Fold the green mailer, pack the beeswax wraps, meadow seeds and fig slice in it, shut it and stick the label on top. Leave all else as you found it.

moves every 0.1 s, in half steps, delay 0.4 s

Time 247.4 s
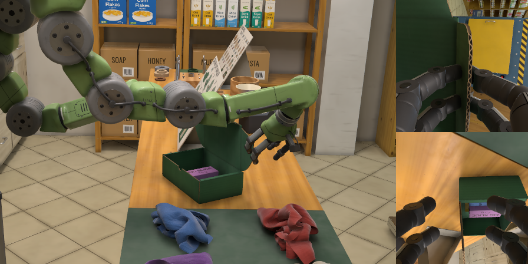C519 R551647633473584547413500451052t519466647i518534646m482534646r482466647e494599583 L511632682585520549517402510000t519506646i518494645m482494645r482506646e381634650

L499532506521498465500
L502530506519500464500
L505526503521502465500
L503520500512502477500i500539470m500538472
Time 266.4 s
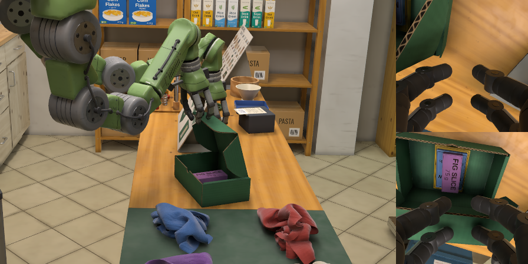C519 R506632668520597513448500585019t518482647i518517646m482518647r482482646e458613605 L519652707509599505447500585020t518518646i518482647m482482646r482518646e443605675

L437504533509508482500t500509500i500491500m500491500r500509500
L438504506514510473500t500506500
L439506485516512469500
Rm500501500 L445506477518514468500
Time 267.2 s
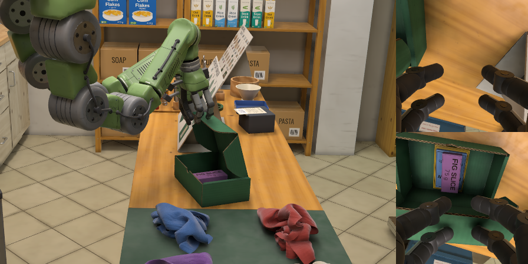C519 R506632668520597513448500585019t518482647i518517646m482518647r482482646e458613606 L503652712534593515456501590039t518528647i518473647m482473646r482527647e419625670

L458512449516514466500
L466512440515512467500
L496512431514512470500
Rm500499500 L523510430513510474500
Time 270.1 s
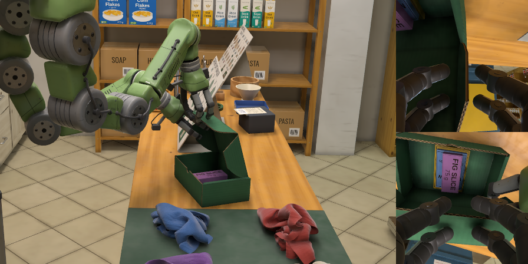C519 R506632668520597513448500585019t518482647i518517646m482518646r482482646e458613606 L508652693575562522475497597024t518520647i518480646m482479646r482520646e393640654

Lt500495500i500504500m500504500r500496500
Lt500499500i500504500m500505500r500496500
Li500504500m500505500r500496500
Lt500501499i500504500m500500499r500496500
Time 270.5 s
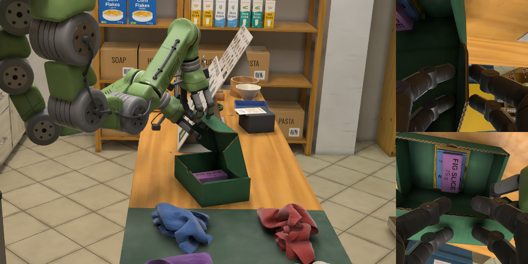C519 R506632668520597513448500585019t518482647i518517646m482518647r482482646e458613606 L508652693575562522475497597011t518512647i518485646m482485646r482515646e393640654

Li500504500m500499499r500496500
Li500504500r500496500
Rm500501500 Lt500494498i500507497m500509497r500493497
Rm500500499 Lt500482492i500523487m500525488r500477487
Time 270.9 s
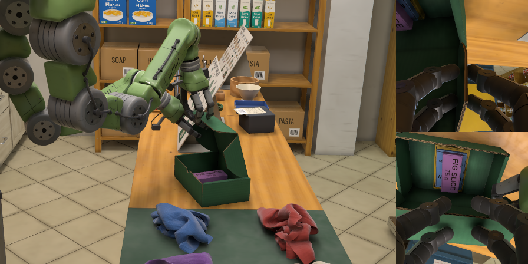C519 R506632668520597513448500585019t518482647i518517646m482518647r482482646e458613606 L508652693575562522475497597005t518511647i518491646m482489647r482509646e393640654

Lt500472484i500535474m500538476r500465474
Lt500471481i500538470m500540471r500462470
Lm500539472
Rm500500501 Li500537471r500463471
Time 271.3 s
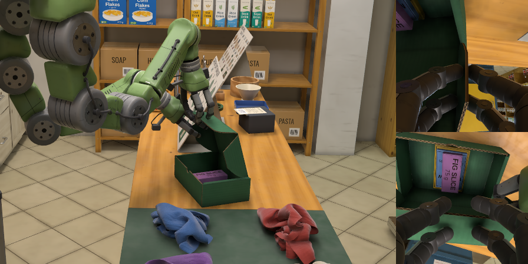C519 R506632668520597513448500585019t518482647i518517646m482518647r482482646e458613606 L508652693575562522475497597001t518511646i518494646m482489646r482506646e393640654

Lt500473482
L499498496
hold
L499498493
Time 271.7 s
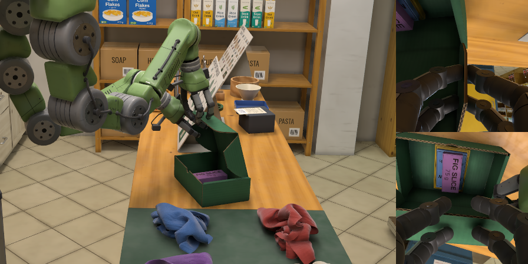C519 R506632668520597513448500585019t518482647i518517646m482518646r482482646e458613606 L508652693575563522475497597000t518508645i518496645m482492645r482504645e393640654

hold
L499498493
R494492479500500497500
R487480449503500495500
R488480422505500491500e467504434 Le501498502
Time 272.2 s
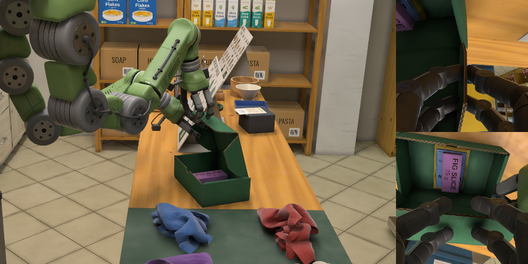C519 R506632668520597513448500585019t518482647i518517646m482517647r482482646e458613606 L508652693575562522475497597000t518508645i518496645m482492645r482505645e393640654

R497494407506500485500e460514419 L499498496
R504508404509500482500e457534416 Le501494502
R507514407509500482500
R509522410509502480500
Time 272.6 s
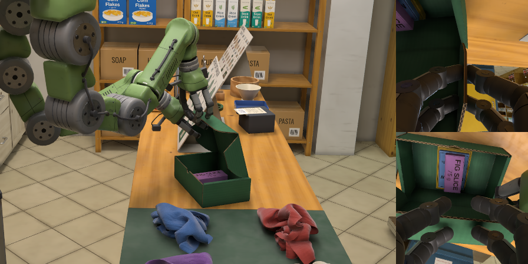C519 R505630662523596515448500585019t518482647i518517646m482518647r482482646e454614598 L508652692575562522475497597000t518508645i518496645m482492645r482504645e393640654

R513528415511502476500
R513538427513502471500
R512548449514502470500
R516556469515502467500
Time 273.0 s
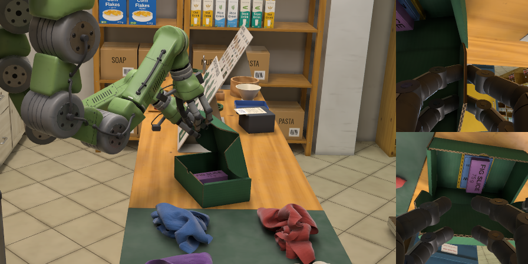C519 R506631645533592520447500585019t518482647i518517646m482518647r482482646e447620585 L508652692575562522475497597000t518508645i518496645m482492645r482505645e393639654

R519562485515500467500
R523568499516500469500
R528572519516500472500
R523560522512500480500
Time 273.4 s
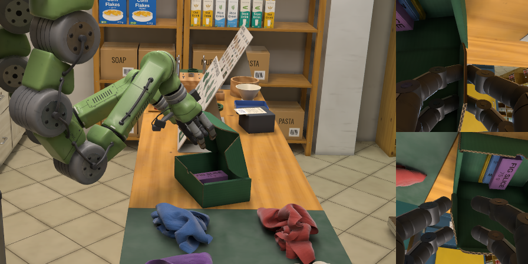C519 R510640630552580529449503586019t518482647i518517646m482518647r482482646e431635565 L508652692575563522475497597000t518508645i518496645m482492645r482505645e393639654

R511530514
R501508504
hold
hold
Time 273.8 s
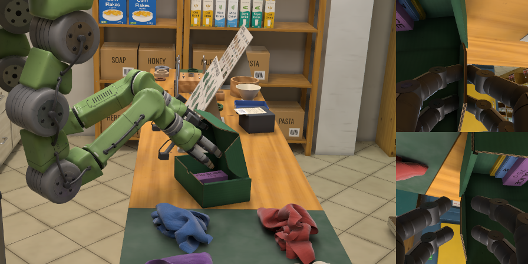C519 R515652630566566535450505586019t518482647i518517646m482518647r482482646e423638557 L508652692575563522475497597000t518508645i518496645m482492645r482505645e393639654

R504498499t500496500i500505501m500505500r500495501
R513496500i500505501
R522492508i500504500r500496500
R530488517
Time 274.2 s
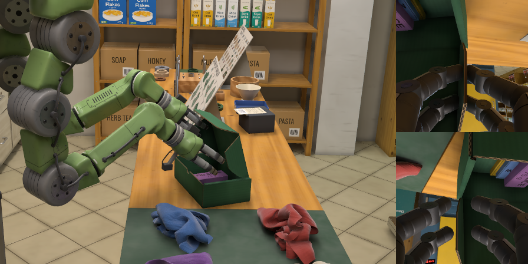C519 R516656632569563537450504586019t518482647i518517646m482518647r482482646e422638555 L508652692575563522475497597000t518508645i518496645m482492645r482505645e393639654

R533484522
R535484523
R533486522
R531488519
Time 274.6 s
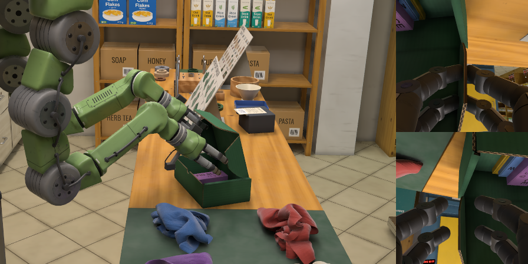C519 R519655633569563537450504586027t518478647i518522647m482522647r482478647e424638558 L508652692575563522475497597000t518508645i518496645m482492645r482505645e393639654

R519492510
hold
hold
hold
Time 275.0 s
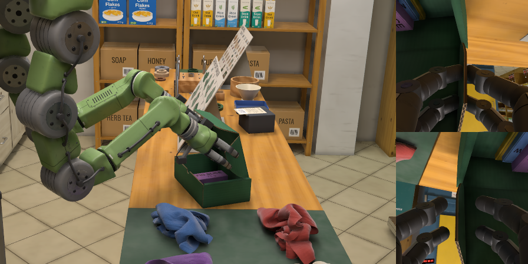C519 R528653638569563537450504586028t518478647i518522647m482523647r482478646e432639566 L508652692575563522475497597000t518508645i518496645m482492645r482504645e393639654

hold
hold
R497498500
hold
hold
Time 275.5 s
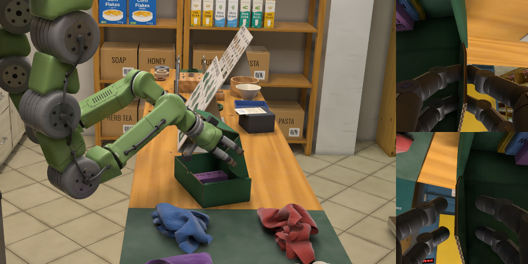C519 R529652639569563537450504586028t518478647i518522647m482523647r482478646e433639567 L508652692575563522475497597000t518508645i518496645m482492645r482504645e393639654

Li500537472m500539471r500463472
hold
Rt500504500i500497500m500496500r500503500
Rt500506500i500495500m500494500r500505500
Rt500506500i500495500m500494500
Rt500506500i500495500m500494500r500505500
Rt500506500i500495500m500494500r500505500
Rt500506500i500495500m500494500r500505500
Rt500506500i500495500m500494500r500505500
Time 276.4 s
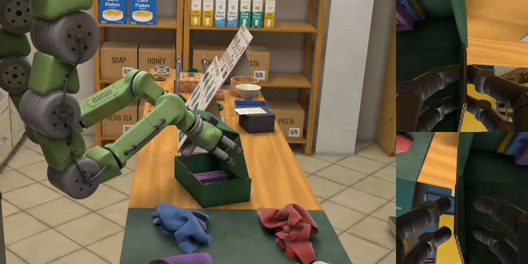C519 R529652639569563537450504586020t518482647i518519647m482519647r482481647e433639567 L508652692575563522475497597000t518508645i518496645m482492645r482505645e393639654

R497498500t500500499i500495500m500494499r500505500
Ri500495500m500494499r500505500
Ri500495500m500499500r500505500
Ri500495500r500505500
